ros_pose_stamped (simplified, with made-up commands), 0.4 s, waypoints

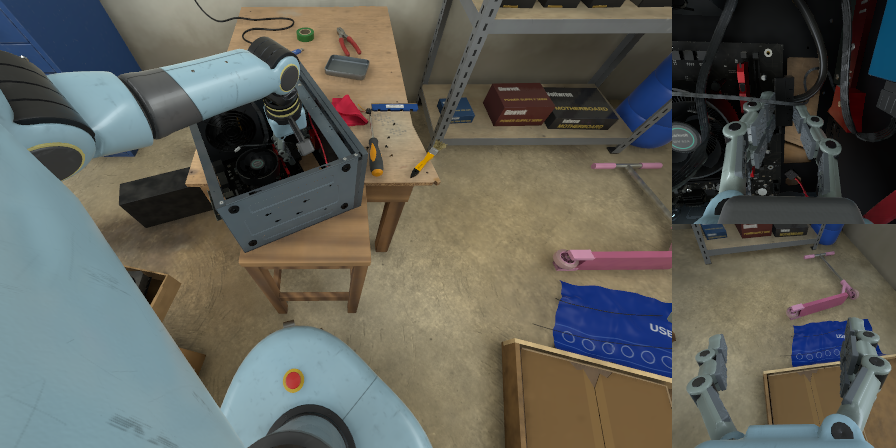R 526 -268 614, 83 21 -52, 36 -91 21, 104. L 402 452 495, 13 10 -99, 93 -35 9, 18. Camera 127 47 979, 36 36 -86, 70 -71 0
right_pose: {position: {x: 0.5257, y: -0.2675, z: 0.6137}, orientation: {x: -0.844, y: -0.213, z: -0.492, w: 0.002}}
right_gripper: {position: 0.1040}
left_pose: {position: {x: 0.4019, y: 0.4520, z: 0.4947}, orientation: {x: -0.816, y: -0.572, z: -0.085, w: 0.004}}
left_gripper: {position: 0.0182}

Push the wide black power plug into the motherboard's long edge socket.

right_pose: {position: {x: 0.5258, y: -0.2675, z: 0.6136}, orientation: {x: -0.844, y: -0.213, z: -0.492, w: 0.002}}
left_pose: {position: {x: 0.4107, y: 0.4878, z: 0.4906}, orientation: {x: -0.816, y: -0.571, z: -0.085, w: 0.004}}
left_gripper: {position: 0.0089}
